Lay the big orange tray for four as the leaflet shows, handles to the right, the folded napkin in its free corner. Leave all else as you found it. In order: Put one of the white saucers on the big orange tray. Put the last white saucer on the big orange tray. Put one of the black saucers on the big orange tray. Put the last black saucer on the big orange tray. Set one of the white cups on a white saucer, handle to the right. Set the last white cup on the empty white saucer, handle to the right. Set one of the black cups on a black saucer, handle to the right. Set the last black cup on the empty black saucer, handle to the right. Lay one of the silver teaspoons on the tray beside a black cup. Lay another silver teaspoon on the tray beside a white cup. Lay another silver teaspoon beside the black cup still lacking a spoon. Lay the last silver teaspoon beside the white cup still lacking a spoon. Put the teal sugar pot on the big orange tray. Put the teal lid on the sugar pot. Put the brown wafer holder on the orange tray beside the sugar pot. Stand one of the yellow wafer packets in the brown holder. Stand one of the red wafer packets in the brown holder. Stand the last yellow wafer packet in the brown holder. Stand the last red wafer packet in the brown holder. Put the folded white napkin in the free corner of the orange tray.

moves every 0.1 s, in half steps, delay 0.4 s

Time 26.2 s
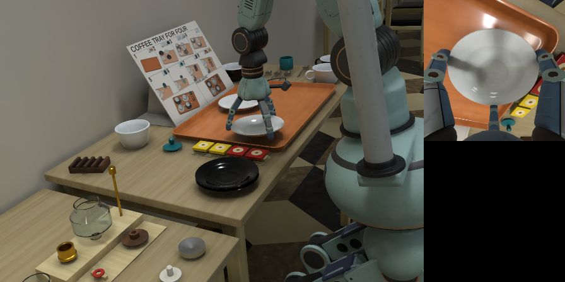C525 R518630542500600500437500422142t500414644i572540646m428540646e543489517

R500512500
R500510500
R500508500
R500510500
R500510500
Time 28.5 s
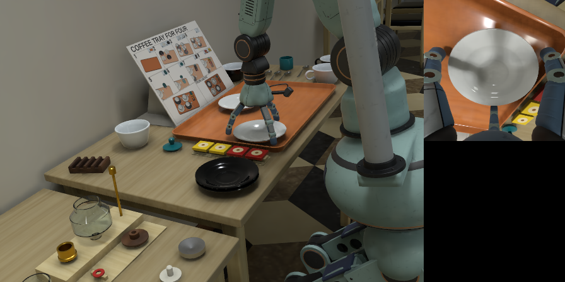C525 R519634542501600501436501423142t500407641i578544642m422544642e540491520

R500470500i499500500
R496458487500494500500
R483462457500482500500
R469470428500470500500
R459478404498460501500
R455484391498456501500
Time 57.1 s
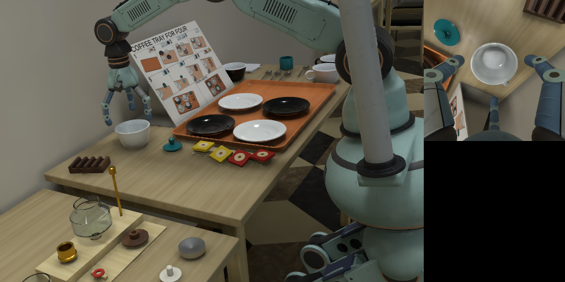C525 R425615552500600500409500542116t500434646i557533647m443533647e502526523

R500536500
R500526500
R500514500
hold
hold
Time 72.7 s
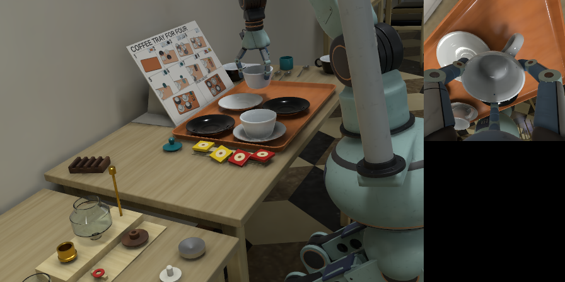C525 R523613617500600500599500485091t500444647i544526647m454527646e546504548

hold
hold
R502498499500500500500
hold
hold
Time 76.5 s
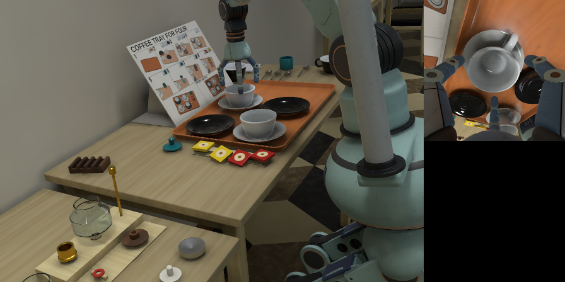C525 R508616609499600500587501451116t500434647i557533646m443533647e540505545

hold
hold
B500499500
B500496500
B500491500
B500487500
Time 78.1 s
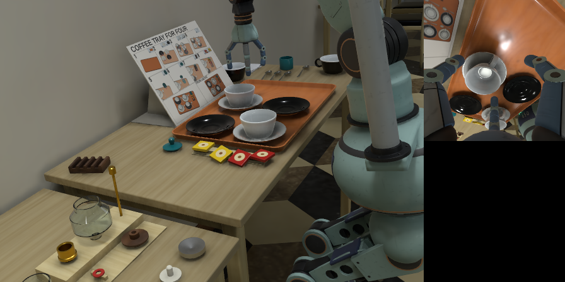C525 R516608623499600500587501451116t500434647i557533646m443533647e550502556

B500462500
B500462501
B500462501
B499462500
B499463500
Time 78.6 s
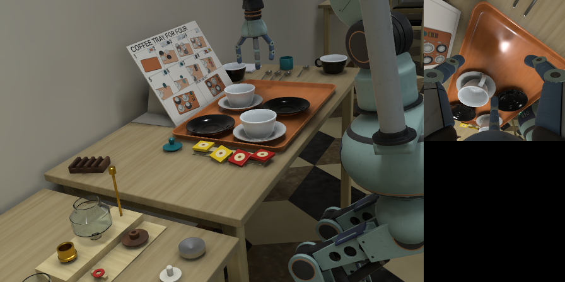C525 R527608642499600500587501451116t500434647i557533646m443533647e559502573

B500464500
B500467500
B500468500
B500470501
B500472501
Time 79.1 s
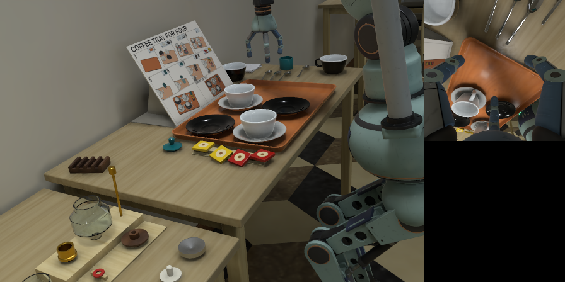C525 R537608660499600500587501451116t500434647i557533646m443533647e569502591

B500475500
B500479500
B500482500
B500485500
B500489500
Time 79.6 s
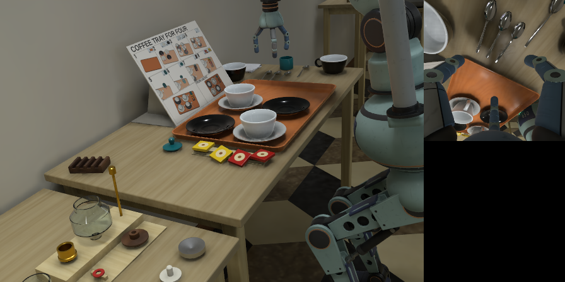C525 R545608674499600500587501451116t500434647i557533646m443533647e578502606

B500493500
B500496500
hold
hold
hold
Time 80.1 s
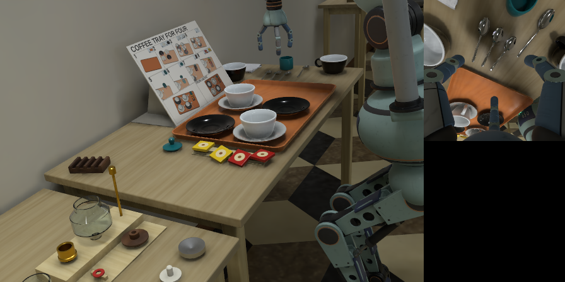C525 R549608682499600500587501451116t500434647i557533646m443533647e582502614

R479504503500492500500
R455508509500482500500
R427512516500470500500
R407516519500462500500
R395520523499456498500
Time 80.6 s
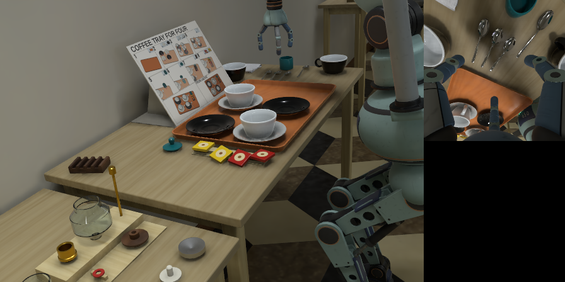C525 R549608682499600500587501452116t500434647i557533646m443533647e583502615

R389520524500454500500
R393518524500456500500
R403516521502460499500
R427514514501470502500
R449510510501480502500
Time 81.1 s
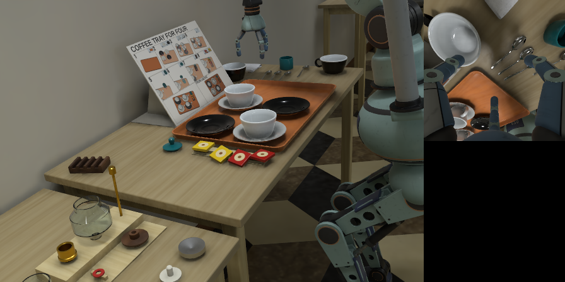C525 R526612687500600499599500483116t500434647i557533646m443533647e572513621

R477504507501490502500
hold
hold
hold
hold
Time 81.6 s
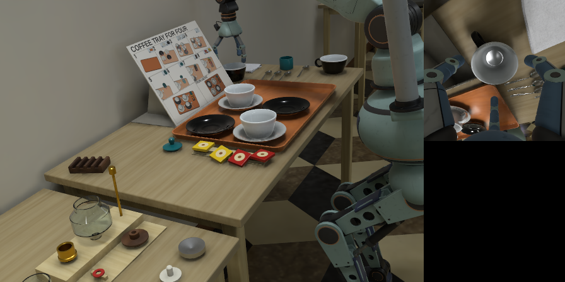C525 R505615691501600500599499513116t500434647i557533646m443533647e561534627

R501516502500494500500
R503534505500486500500
R502544504
R501544502
R500534500
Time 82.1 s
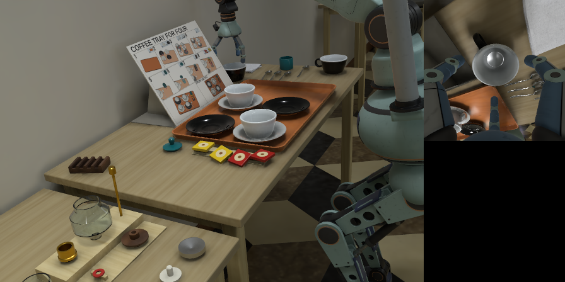C525 R505615692500600500599500513116t500434647i557533646m443533647e560534628

R500526500
R500514500
hold
hold
hold
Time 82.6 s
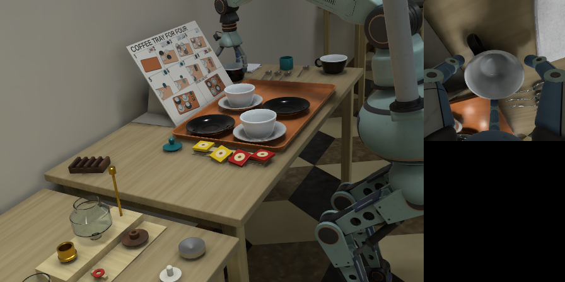C525 R505626692500600500598500519116t500434647i557533646m443533647e559539629

hold
Rt500505500i495497500m504498500
hold
Ri495497500m504498500
Rt500502500i495497500m504498500
Ri495497500m504498500
Rt500497500i495497500m504498500
Ri495497500m504497500
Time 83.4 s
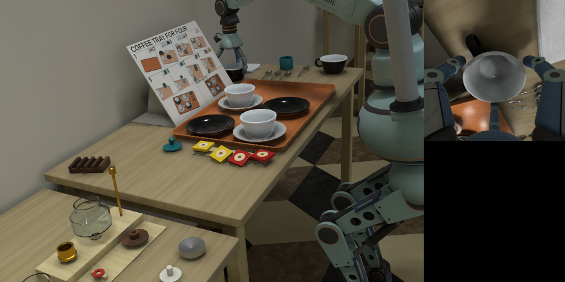C525 R505627692500600500598500519109t500438647i554531646m445532647e559540629

Ri495497500m504497500
Ri499500500m504497500
Rt500506500i496498500m503498500
Rt500511500i490495500m509495500
Rt500515500i484491499m516492499
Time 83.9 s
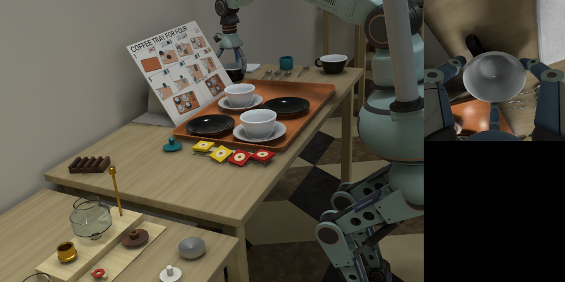C525 R505627692500600500598500519101t500437647i547527646m451529647e559540629

Rt500514500i481490498m518490498
Rt500511500m519491498
R500486500
R500464500
R504436496500496500500i482490497
R512408488500490500500
R520396472500476500500
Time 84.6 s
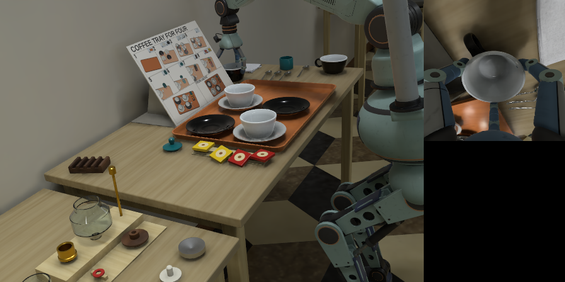C525 R505627692500600500598500519091t500445647i545526647m453526647e559540629

R533402455500462500500
R542420437500446500500
R547446423499434498500
R543472416496426497500
R537490413496420497500
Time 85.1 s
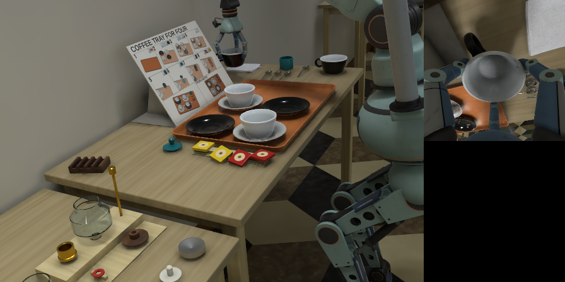C525 R508609689500600500596500528091t500445647i545526647m453526647e563527625

R528500412499418498500
R519504412499420498500
R508506413497418499500
R500508415497418499500
R492506417497418499500i481491497m519492498
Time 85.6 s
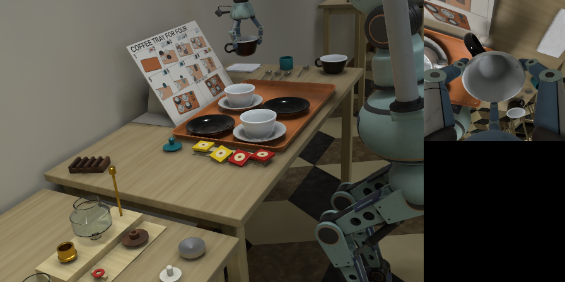C525 R519596669500600500560500580091t500445647i545526647m453526647e573503608

R485506416497418499500
R477506418499416498500
R472506420499418498500
R468506422497418499500
R464506422497418499500
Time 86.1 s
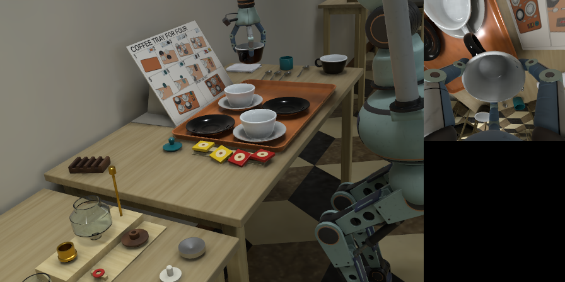C525 R521598645500600500487500599091t500445647i545526647m453526647e578493595

R459506422498418501500
R457506423498420501500
R456506424500418500500
R454506425499418498500
R453506423497418499500
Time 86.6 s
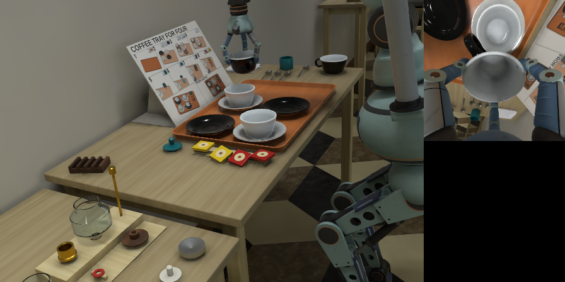C525 R513600623500600500420500560091t500445647i545526647m453527647e577491588

R456506424498420501500
R456506424500420500500
R456508424500420500500i481492497
R458508425497420499500
R462508423497418499500
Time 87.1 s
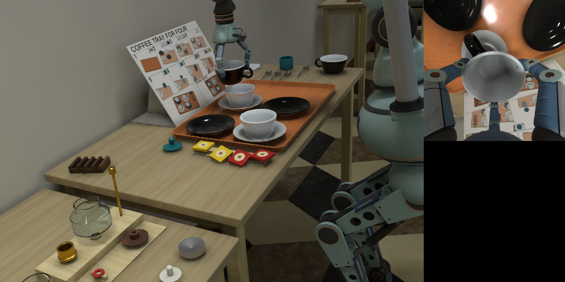C525 R501603601501600500401501485091t500445647i545526647m453527647e571493582

R466512421500418500500
R469520419500418500500
R474538426498424501500
R482560436498434501500
R489566456500456500500
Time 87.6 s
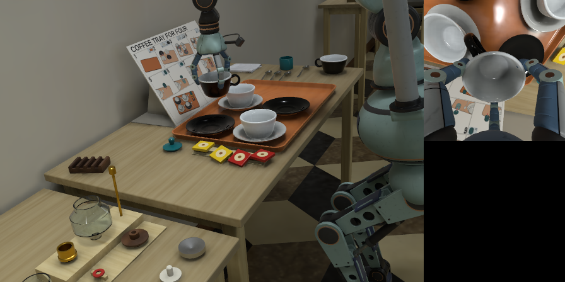C525 R489605580501600500440500420091t500445647i545526647m453527647e563498576

R497556479500478500500
R500534496
R501514502
hold
hold
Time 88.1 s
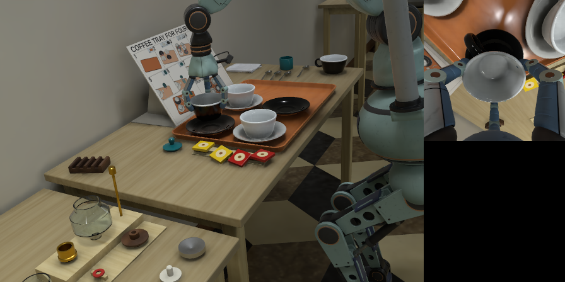C525 R483618562501600501500501400091t500445647i545526647m453527647e553505569

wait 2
R503500501
R504504503i480492497m520493498
R502506504498502501500
R501508502
R501508502
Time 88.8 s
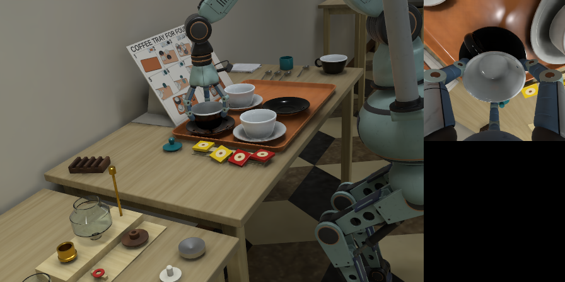C525 R483622562500600500502500400091t500445647i545526647m453527647e551507569

R500508500
R500508500
R500498500
hold
hold
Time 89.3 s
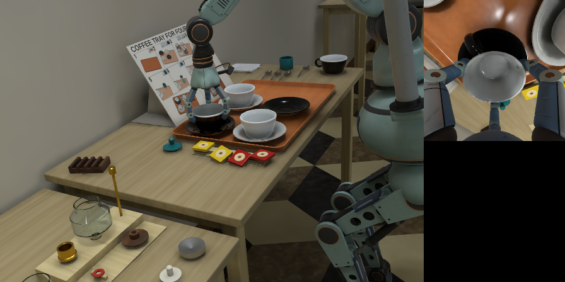C525 R483624562500600499501499400091t500446647i545527647m453527647e551508569

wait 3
R500500500t500507500i484494498m516494499
Rt500503500i494498500m506498500
Rt500499500i501500500m499500500
Rt500497500i502501500m497501500
Rt500495500i504502500m496502500
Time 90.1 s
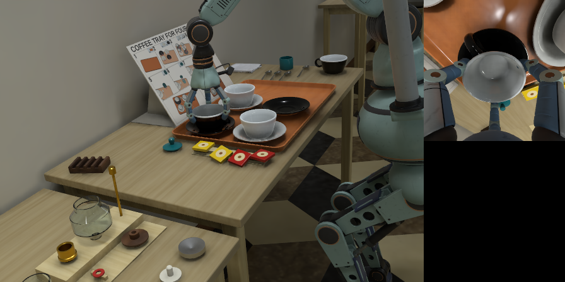C525 R483625562500600500501500400092t500445647i545527646m453528647e550508569

Rt500489500i512507500m490506500
Rt500488500i511506500m492505500
Rt500492500i507504500
Rt500499500
Rt500503500
R500498500
R500480500
R503458501
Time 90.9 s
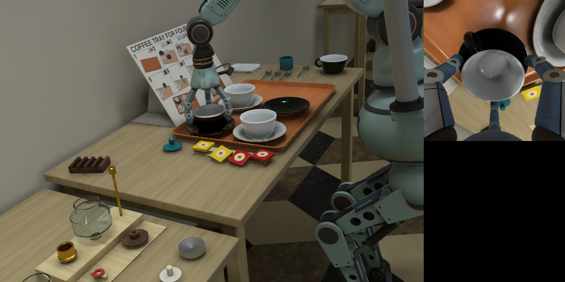C525 R483625562500600500501500400118t500431647i557533647m443533647e550508569

R516454514500506500500
R532460533500514500500
R555472558500524500500
R575486575500530500500
R586494585502536499500
R588498588501538497500
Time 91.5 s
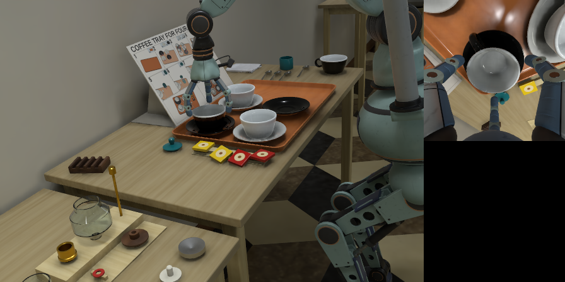C525 R485618563500600500500500400116t500434647i557534647m443533647e554504570

R586500589499536498500
R586502589500536500500
R588502588502536499500
R588500588501536497500
R588500588501538497500
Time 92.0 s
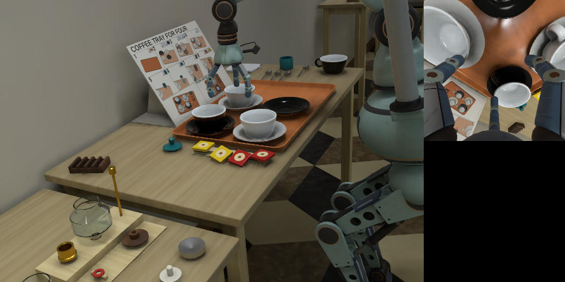C525 R505614583500600500470500404116t500434647i557534647m443533647e569494577

R588502588502538499500
R588502588502536499500
R589500590501536497500
R589502590501538497500
R587502591501538497500
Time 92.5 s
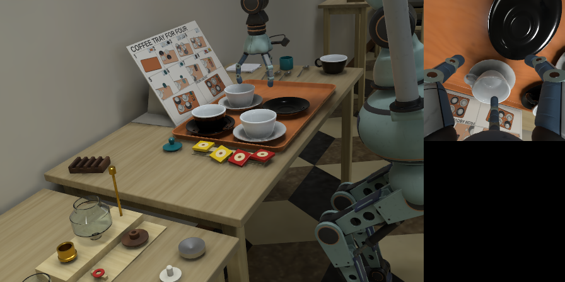C525 R529614608499600499439499421116t500434647i557534647m443533647e582488583

R586502589501536497500
R586502589504536498500
R589502590504538498500
R589500590501536497500
R586502589501536497500
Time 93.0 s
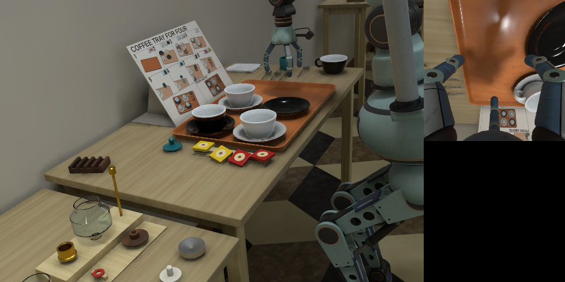C525 R553615632499600499415499447116t500434647i557534647m443533647e589486589

R586502589502536499500
R589502590502538499500
R589502590501538497500
R583504586501534497500
R574504577501532497500
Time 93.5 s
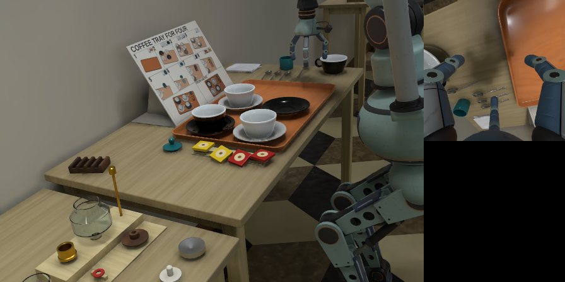C525 R577615656500600500402500479116t500434647i557534647m443533647e594489599

R560502562502526499500
R544500543502518499500
R522500522
R506500508
hold
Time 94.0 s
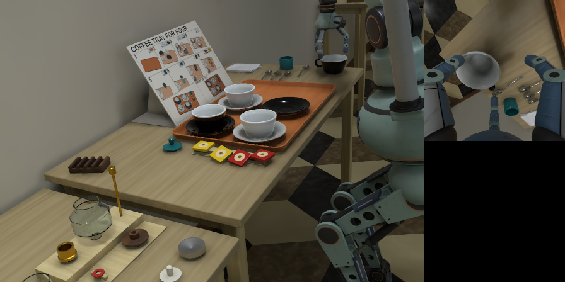C525 R600615679500600499401500513116t500434647i557534647m443533647e601495615

hold
hold
R499518498500502500500
R497538495
R496544497
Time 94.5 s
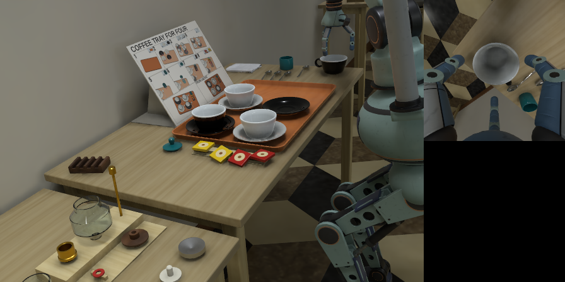C525 R606615685500600500402500521116t500434647i557534647m443533647e603497619

R497544499
R499536498
R500526500
R500512500
hold
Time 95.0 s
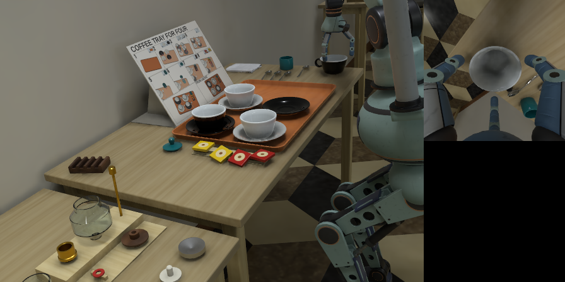C525 R606622684500600500402500522116t500434647i557534647m443533647e602500622

R500500500
hold
hold
hold
Rt500504500i496498500m503498500
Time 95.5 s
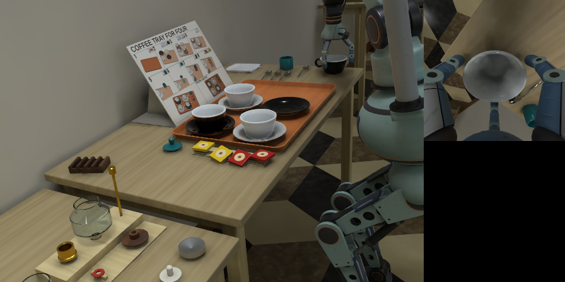C525 R606628684500600500402500522116t500434647i557534647m443533647e602502625

hold
Rt500504500i496498500m504498500
Ri496497500m504498500
Rt500502500i496497500m504498500
Rt500497500i496497500m504498500
Ri496498500m504498500
Ri496498500m504498500
Ri496498500m504498500
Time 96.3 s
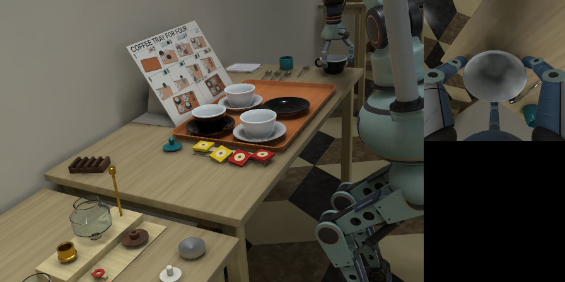C525 R606628684500600500402500522106t500438647i552531647m447531647e602502625

Ri496498500m504497500
Ri501500500m504497500
Rt500502500i500499500m500499500
Rt500508500i494497500m505497500
Rt500513500i487493499m511494499
Rt500517500i481490498m518490498
Ri481490497m518490497
R498490496500502500500
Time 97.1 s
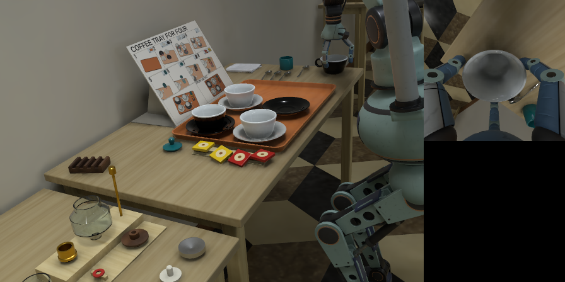C525 R606628684500600500402500522099t500436647i548527647m453527647e602502625

R496474493500504500500m518491497
R483464475500510500500
R464464446500522500500
R450472422500530500500
R441480408500536500500
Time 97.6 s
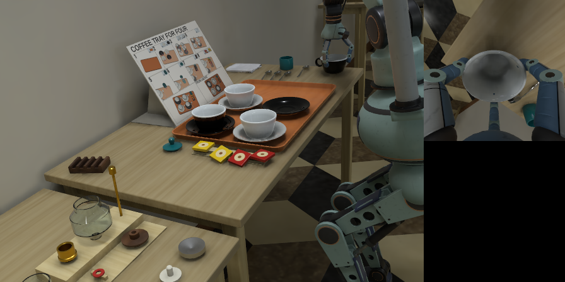C525 R606626684500600500403500523091t500444647i545526647m455525647e602502624

R439484403501538502500
R437486400501540502500
R437488400498540501500
R437490400498540501500
R437490400498540501500m519492497
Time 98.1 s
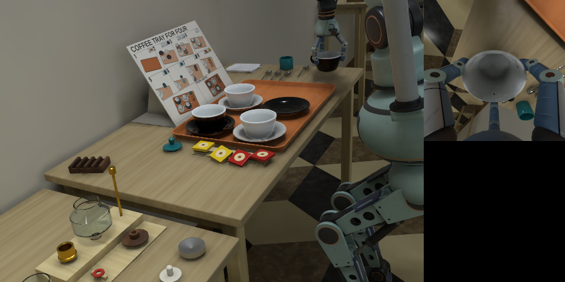C525 R594619665501600500412500547091t500444647i545527647m455526647e598493610

R435488400499540503500
R435488400499538503500
R437488400498538501500
R437490400498540501500
R435490400499540503500
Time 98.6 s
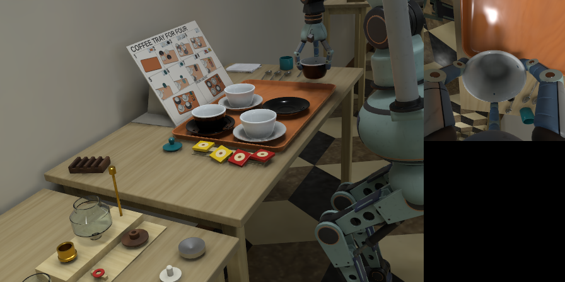C525 R577616638501600500435500576091t500444647i546526647m455526647e595485591

R435492400499538503500
R437496400498540501500
R437506404498538501500
R441522411497534504500i481491498
R458534434497526504500
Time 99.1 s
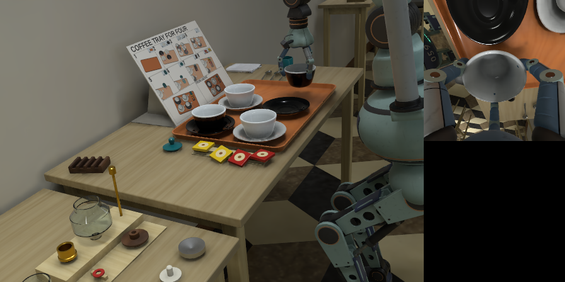C525 R560614610500600501468499595091t500444647i546526647m455526647e598481578

R479540466498514501500
R492532488
R496514497
hold
hold
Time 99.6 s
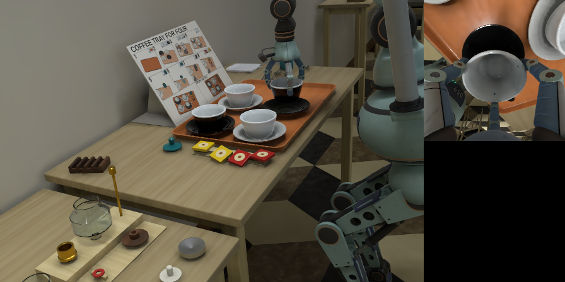C525 R547618589500600501496499600091t500444647i546527647m455526647e592483577

hold
hold
R501500502
R502504504
R501508502498498501500
R500510500i480491497m519492497
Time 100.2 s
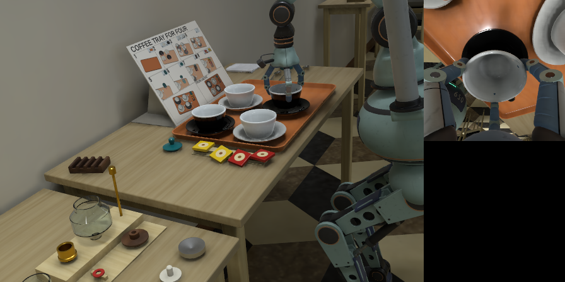C525 R546622588500600500498500600091t500444647i546527647m455526647e587485578

R500508500500500500500
R500508500
R500508500
R500508500
R500498500
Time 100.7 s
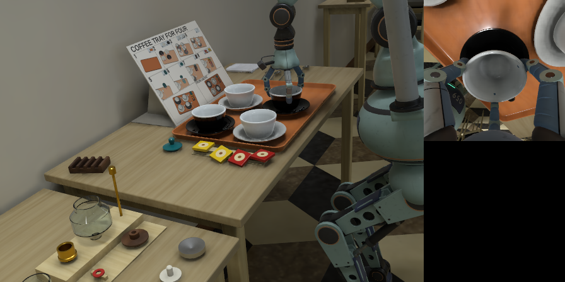C525 R546624588500600499497501600091t500445647i546527647m455527647e586485579

hold
Rt500509500i481492498m518493498
hold
hold
Ri480491497m520493497
